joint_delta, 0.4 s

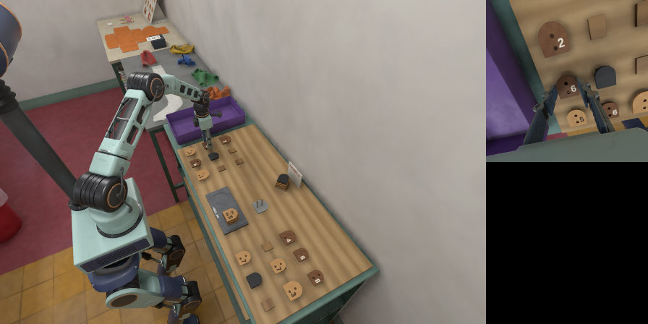R joints -46 59 -6 73 7 48 39, 474 415 48, 0 0 -100, 0 -100 0, 48. Torso joints 387. Base. Camera 216 -612 995, 28 62 -73, 90 -44 -3

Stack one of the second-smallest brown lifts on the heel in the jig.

R538402501643495455455497
